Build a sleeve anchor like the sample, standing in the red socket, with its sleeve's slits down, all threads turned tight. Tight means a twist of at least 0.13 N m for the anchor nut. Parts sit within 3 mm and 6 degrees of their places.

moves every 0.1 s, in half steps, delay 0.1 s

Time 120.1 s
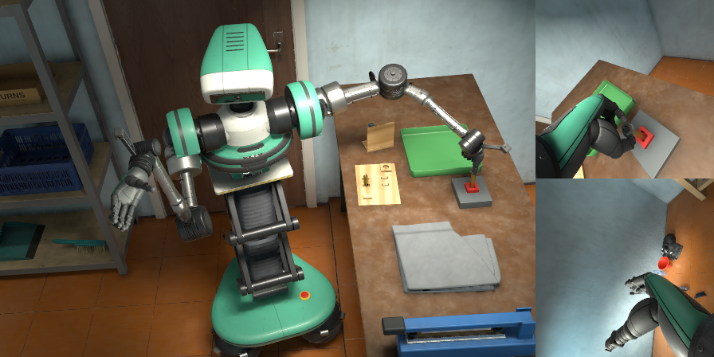C542 R397751513547483414423540450096t515488623i521606624m504606625r487607622l472604602e414833572 L647858643504600498471499404016t516475624i516431625m506456569r491460561l478461555e580793680

Lm500500502
Lm500500502r500501503l500500502
Lm500500502l500500502
Li500499501m500500503l501501503
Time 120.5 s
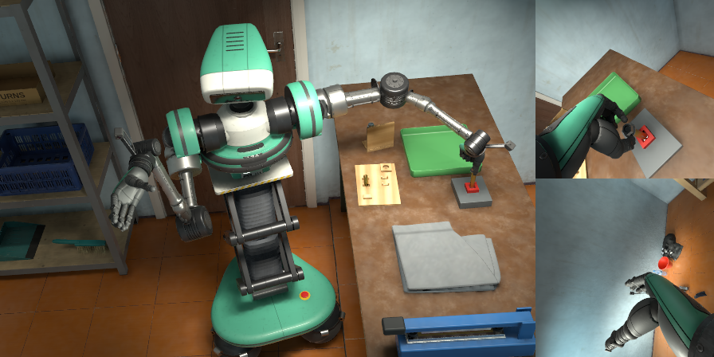C542 R397751513547482414423540450096t515488623i521606624m504606625r487607622l472604602e414833572 L647859644503600498481499402016t515475624i516431625m506456572r490460565l478460557e580797678

Lt500497501i500503501m500500502
L498498501501498502500
Lt500496500i500506499
L498496501500498500500t500495500i500507500
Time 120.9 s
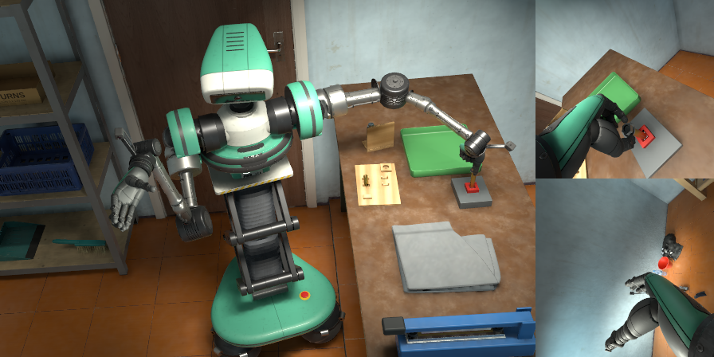C542 R397751513547483414423540450096t515488623i521606624m504606625r487607622l472604602e414833572 L647859643503600498481499402013t515473625i516432626m506457574r490460566l479461560e580798678

Lt500495500i500506500
hold
L499500503500506500500t500498499i500503499
L501500502500514500500t500494498i501507498m500500499r500500499l500499499
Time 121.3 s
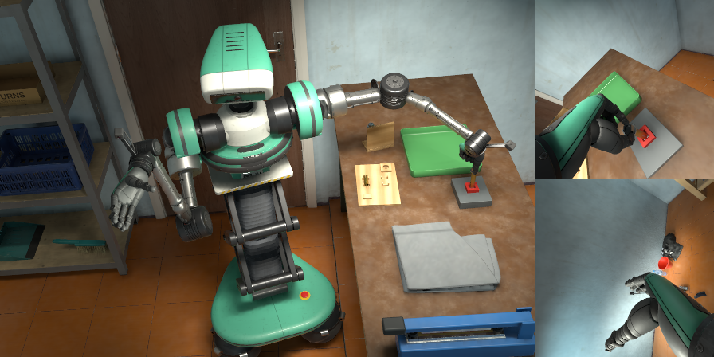C542 R397751513547482414423540450096t515488623i521606624m504606625r487607622l472604602e414833572 L647858643503600498482499402007t515469625i515438626m506457574r490460566l479461560e580798678

L500500500500542500500t501490496i502511496m500500497r500500497l500500497
L500500500502578499500t501488496i502512496l501500497
L497500503502600499500m500500497r500500497l501500497
L497498503502608499500t500488497m500500497r500500497l501499497
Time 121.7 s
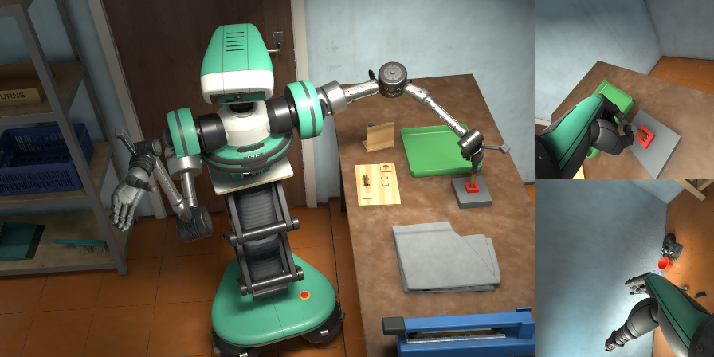C542 R397751513547483414423540450096t515488623i521606624m504606625r487607622l472604602e414833572 L647859643503600498453500412006t516469624i516439625m506457572r490460564l479461557e578785682

L498498501500608500500t500489497m500500497r500500497
L500498500500610500500m500500497r500500497l500500498
L499498498500610500500m500500497r500500497l500500498
L497500499502612499500
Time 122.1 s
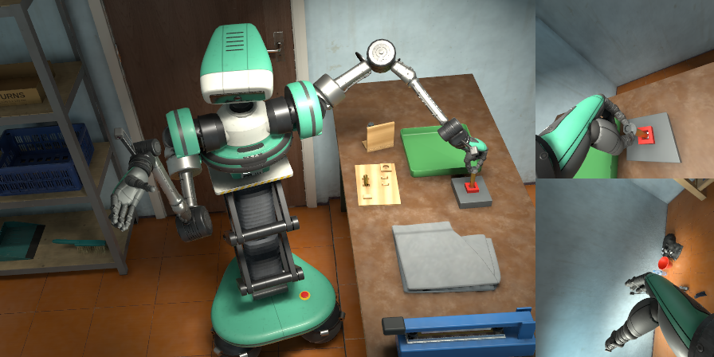C542 R397751513547482414423540450096t515488623i521606624m504606625r487607622l472604602e414833572 L647858644502600498405502469006t516469624i516439625m507456569r490460561l479460554e570769691

L499502496498604501500t500488497m500500497r500499498l500499498
L502500493486582503500
L503500490481570507500m500500497r500499498
L501502491491584505500
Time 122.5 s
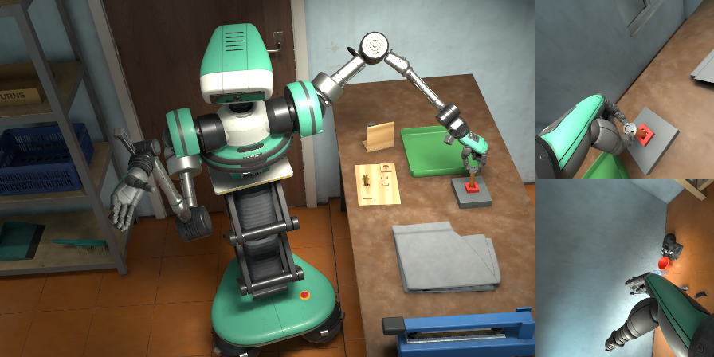C542 R397751513547482414423540450096t515488623i521606624m504606625r487607622l472604602e414833572 L646858644500600495407502538006t516468624i516440625m507456565r490460558l479460552e565769699

L499504496506610494500m500499498r499499499l500499499
L500506500511628483500
L502506499507626485500
L502504499504618492500r500498499
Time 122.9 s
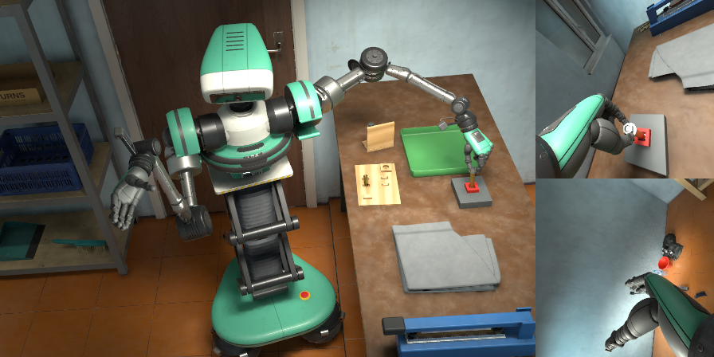C542 R397751514547482414423540450096t515488623i521606624m504606625r487607622l472604602e414833573 L646858644500600497453503588006t516469624i516439625m507455563r490459557l478459551e567792708

L502504499503600497500
L502502499502560499500
hold
L499504503503504501500
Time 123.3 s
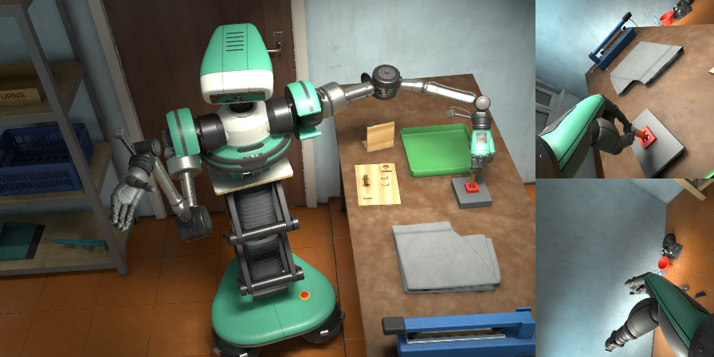C542 R397751513547483414423540450096t515488623i521606624m504606625r487607622l472604602e414833572 L647859643503600497518503598006t516469624i516439625m507455563r490457556l478459551e576800694

hold
L500500500500500500500
hold
hold
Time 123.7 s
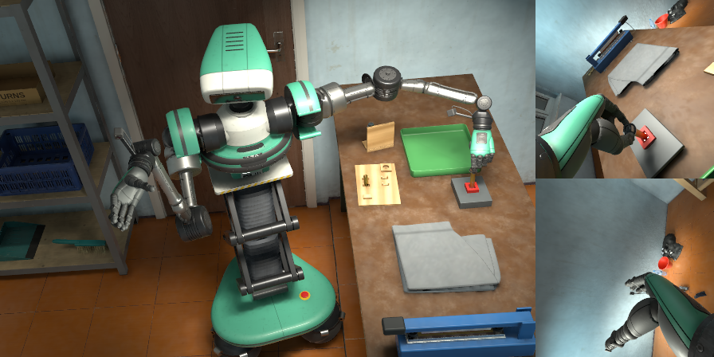C542 R397751513547482414423540450096t515488623i521606624m504606625r487607622l472604602e414833572 L646859643503600497520502598006t516469624i516439625m507455563r490457556l478459551e576800693

hold
hold
Lt499490497i501510497
L500500500500498500500t500495499i501505499
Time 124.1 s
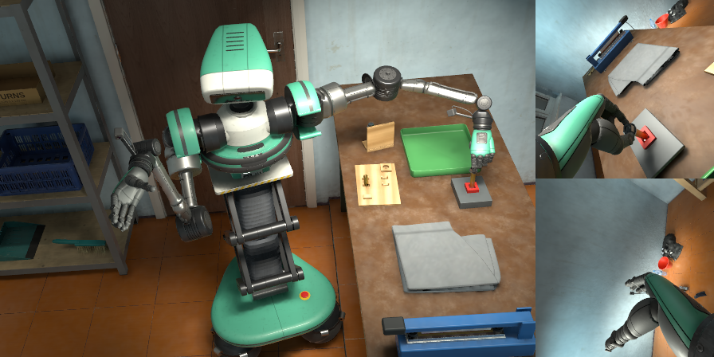C542 R397751513547482414423540450096t515488623i521606624m504606625r487607622l472604602e414833572 L646859643503600497519502598006t516469624i516439625m507455563r490457556l478459551e576800693

L500500500500492500500t500501500i500499500
L500500500500480500500
L500502500498446501500t500502500i500498500
L500502500499410503500t501502500i500498500
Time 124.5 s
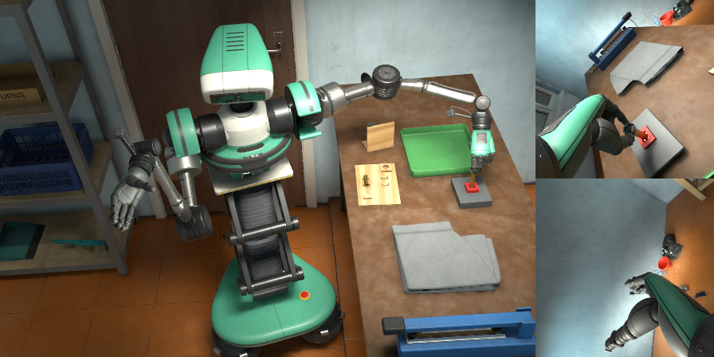C542 R397751513547483414423540450096t515488623i521606624m504606625r487607622l472604602e414833572 L647859643503600497513502599008t515470624i516438626m507455563r490457556l478459551e575799696

L497502503497398503500t501504500i500496500
L497500503496402501500t501506500i500494500m500501505r500502504l500500503
L500500500497412499500t500505500m500501506r500501504l500501503
L500500500498426501500t499502500m500499507r500502507l501502506
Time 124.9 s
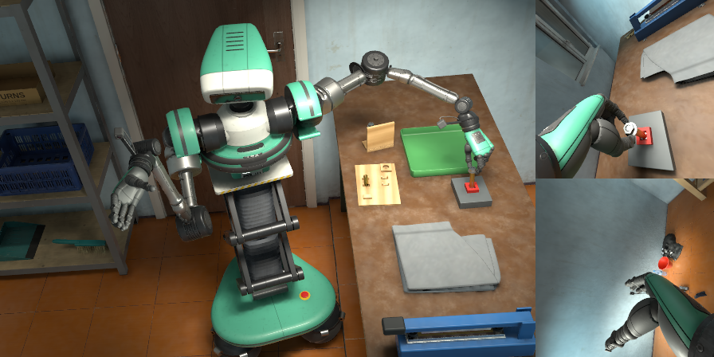C542 R397751514547482414423540450096t515488623i521606624m504606625r487607622l472604602e414833572 L646859644502600498450503586014t516474624i516434625m507456564r490458556l478459551e567791709

L500500500498434501500i499500500m499500506l500501504
L501498502498436501500t499499500m499500505r500500504l500500503
L498500501498440501500t500499500r500500502l500500502
L497500499498442501500m500500502r500500502
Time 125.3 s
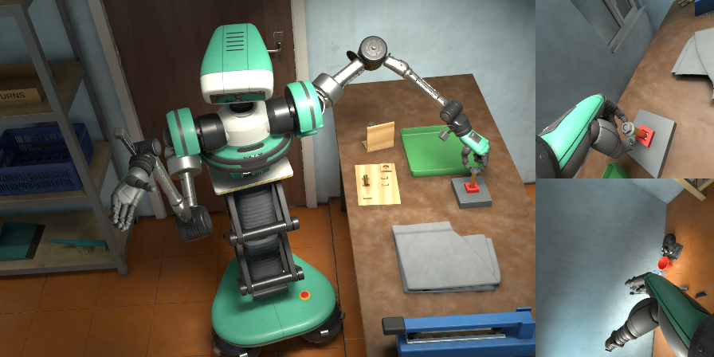C542 R397751513547483414423540450096t515488623i521606624m504606625r487607622l472604602e414833572 L647859644503600498415503552018t515476624i515431626m506456572r490459563l478460557e565774704

L499500498499434503500e506474464
L503500501498420501500r500500502l500500501
L503498501498410501500m500500501
L503498501498398501500
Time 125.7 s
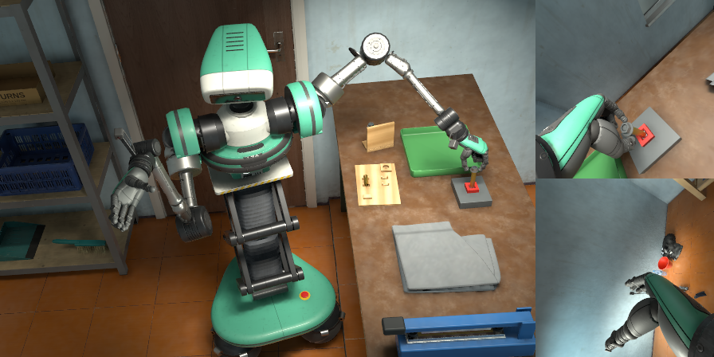C542 R397751513547483414423540450096t515488623i521606624m504606625r487607622l472604602e414833572 L646859643502600498400502508017t515476624i515431626m506456574r490459565l478460558e566767695

L503498501498390501500
L502500499498386501500l501501501
L502500499497384503500
L501500497497384503500
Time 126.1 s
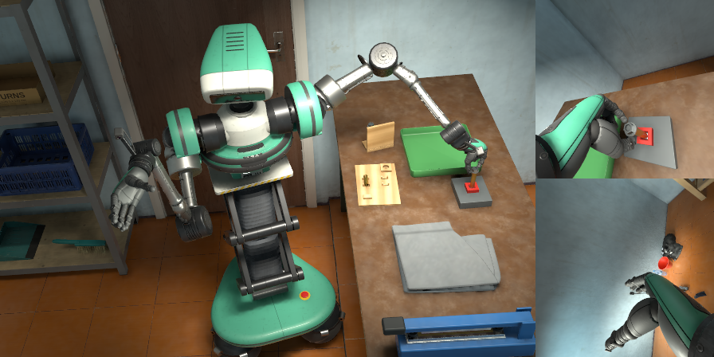C542 R397751513547483414423540450096t515488623i521606624m504606625r487607622l472604602e414833572 L647858643503600497421501438017t515476624i515431626m506457574r490459566l478460559e574775688

L498500501497394503500
L495504504499432503500
hold
hold
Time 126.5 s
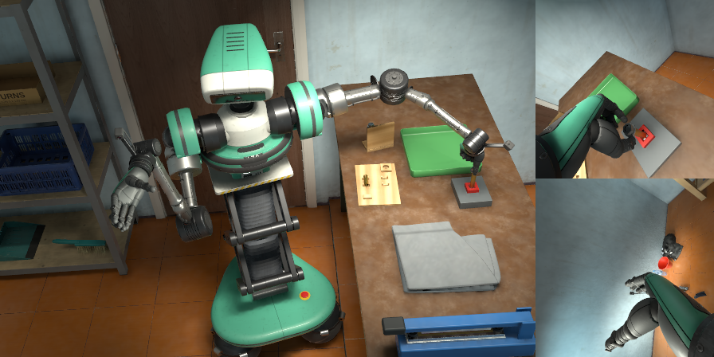C542 R398751513547483414423540450096t515488623i521606624m504606625r487607622l472604602e414833572 L647858643503600497479498402017t515476624i515431626m506457574r490459566l479461560e580795679

hold
hold
Lt500499500i500502500
L500500500501496502500t500495500i500506500
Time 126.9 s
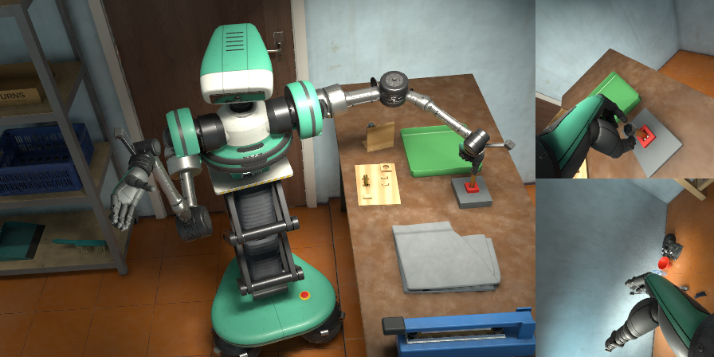C542 R397751513547482414423540450096t515488623i521606624m504606625r487607622l472604602e414833572 L646858644503600497481498402017t515476624i515431626m506457574r490459566l479461560e580796679

L500498500501492502500
L500498500500490500500t500495500i501507500
L500498500500490500500t500495500i501507500
L500500500500492500500t500496500i501506500
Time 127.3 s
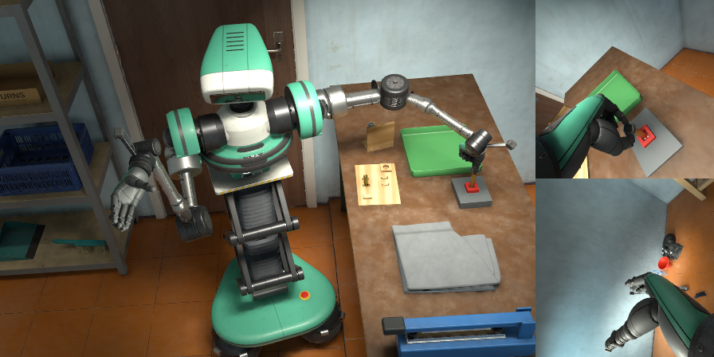C542 R397751513547483414423540450096t515488623i521606624m504606625r487607622l472604602e414833572 L647858644502600497485498401009t515471624i515437626m506457574r490459566l479461560e580799678

Lt500499499i500503499
L500500500500504500500t501494498i501507497m500500499r500500498l500500499
L500502500500512500500t501490497i502510496m500500497r500500497l500500497
L500500500499538498500t501487496i502511496l501500497
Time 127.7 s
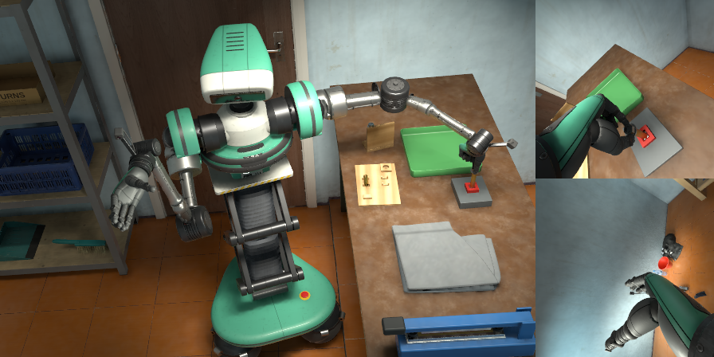C542 R397751513547483414423540450096t515488623i521606624m504606625r487607622l472604602e414833572 L647858643502600497487498401008t515471624i516440626m506456574r490459566l479461560e581801677

L500498500501574497500m500500497r500500497
L499500503502596499500t501488497m500500497r500500497l501499497
L498500505503602501500m500500497
L499498503502602499500m500500497r500500497
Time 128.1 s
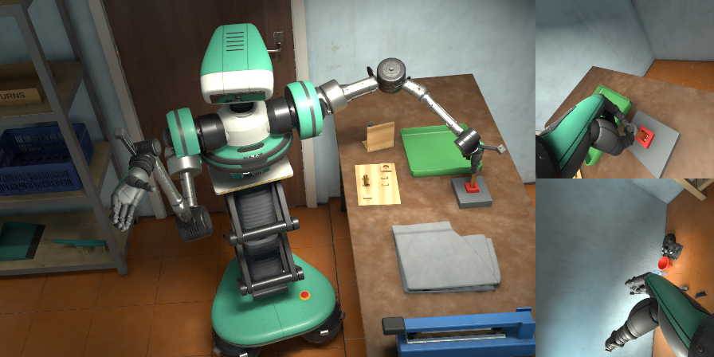C542 R397751513547482414423540450096t515488623i521606624m504606625r487607622l472604602e414833572 L647858643503600498445500416006t516469624i516440625m506456571r490460562l479461556e577782683

L498498501499604498500m500500497r500500497l500500498
L499498498500604500500
L497500499500604500500m500500497r500499497l500500498
L499500498499602498500
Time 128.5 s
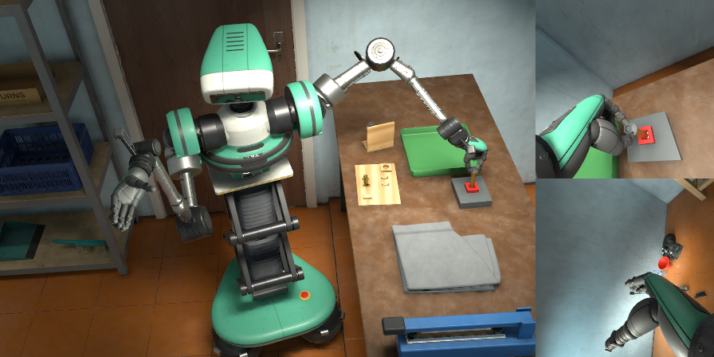C542 R397751513547482414423540450096t515488623i521606624m504606625r487607622l472604602e414833572 L646858644502600498403501475006t516469624i516440625m506456567r490460559l479460553e569768692

L499502498497596499500t500489497m500500497l500499499
L502502495492582501500
L504502492490574501500t499489497m500499498r499499499l500499499
L502502493497586499500
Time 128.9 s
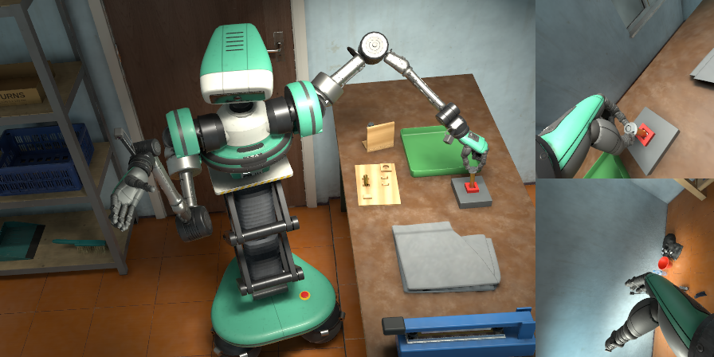C542 R397751513547482414423540450096t515488623i521606624m504606625r487607622l472604602e414833572 L646858644501600496408503539006t517469624i516440625m506456564r490459557l479460552e565769700

L501504496507600491500
L499506498507604491500
L499506498505604496500
L501506497504604499500
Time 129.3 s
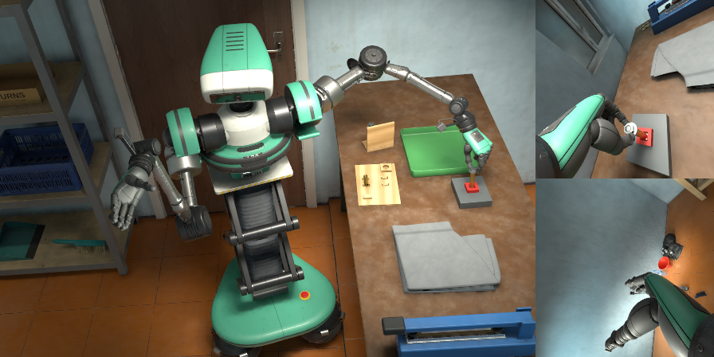C542 R397751514547482414423540450096t515488623i521606624m504606625r487607622l472604602e414833572 L647858644502600497450504586007t516469624i516440625m506455563r490458557l478459551e566791709

L504504499503604497500
L502502499503580497500
L500502500502540499500
L499502503503512501500
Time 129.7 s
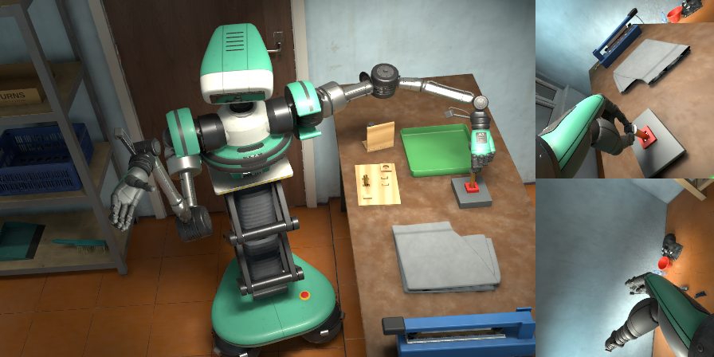C542 R397751513547483414423540450096t515488623i521606624m504606625r487607622l472604602e414833572 L647859643503600496515503599007t516469624i516440625m506455563r490458557l478459551e575800695

hold
hold
hold
hold
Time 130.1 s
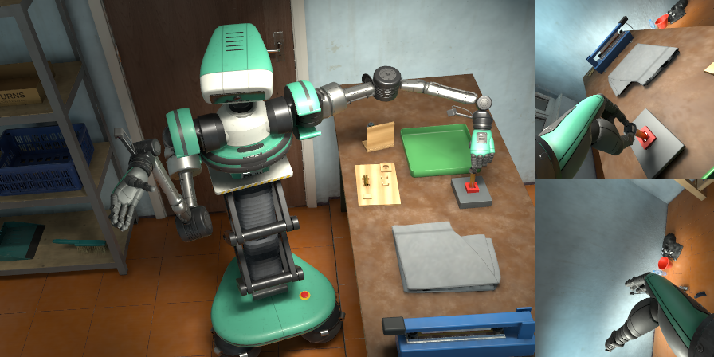C542 R397751513547482414423540450096t515488623i521606624m504606625r487607622l472604602e414833572 L646859643503600497520503598007t516469624i516440625m506455563r490458557l478459551e576800693

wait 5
Lt500495499i501506499
L501502502500498500500t501500500i500501500
L501502502500492500500t500501500i500499500
L501502502501480502500t500502500i500498500
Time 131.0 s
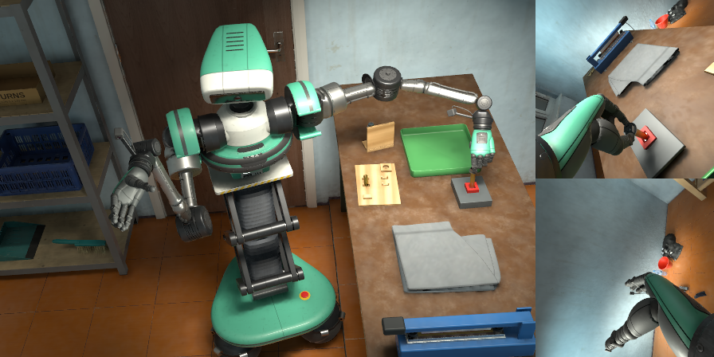C542 R397751513547482414423540450096t515488623i521606624m504606625r487607622l472604602e414833572 L647859643503600496520503598007t516470624i516439626m506455563r490458557l478459551e576800693

L501504502501444502500t500502500
L501504502501408502500t500503500i500497500
L499500503498396501500t500505500i499493500m500502503r500502502l500500502
L499498503498400501500t500504500i499494499m500502505r500502506l500501503
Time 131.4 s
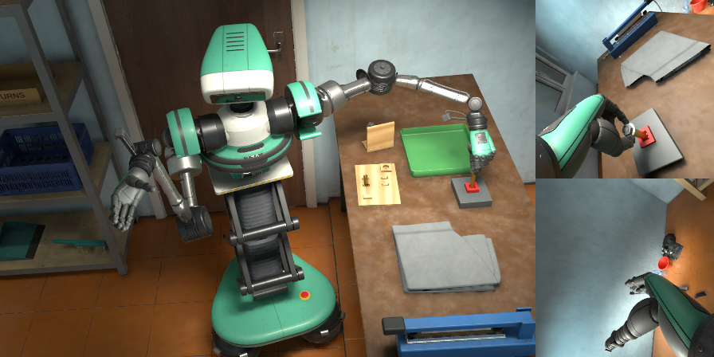C542 R397751513547483414423540450096t515488623i521606624m504606625r487607622l472604602e414833572 L647859644502600498483502599013t515473625i516436626m506455563r490458557l478459551e571797703

L498498501498412501500i499495499m500502508l501503504
L500498500498426501500t500499500i500499500m500500506l501501505
L500498500498434501500t500499500m500500503r500500502
L500498500498438501500m500500502r500500502l500500503e500406445
